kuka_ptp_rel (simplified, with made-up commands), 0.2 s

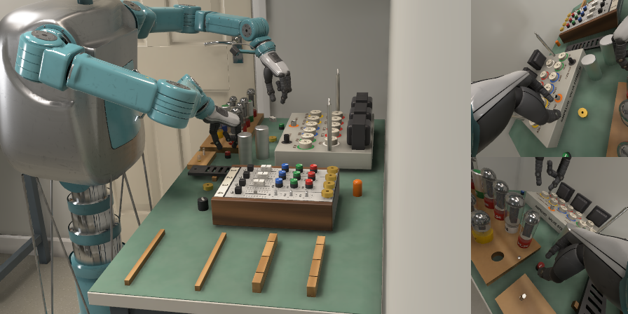R joints 76 -2 -103 102 28 -71 101, 363 163 42, -9 24 -97, 94 34 0, 14, tips 15 26 124, 16 67 126, 6 43 74. L joints 66 76 -65 109 84 -50 -4, 485 331 132, 0 0 -100, -82 57 0, 12, tips 15 -28 124, 15 -66 125, 7 -44 74. Torso joints 307. Base. Camera 796 -1454 643, -23 91 -36, 97 22 -6

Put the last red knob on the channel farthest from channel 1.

R: PTP_REL {A1 -0.64, A2 -0.25, A3 -0.36, A4 -0.85, A5 -0.61, A6 0.51, A7 -0.03}
R: GRIP(14.5)
L: PTP_REL {A1 0.02, A2 -0.01, A3 0.01, A4 -0.05, A5 0.05, A6 -0.02, A7 -0.05}
L: GRIP(12.0)
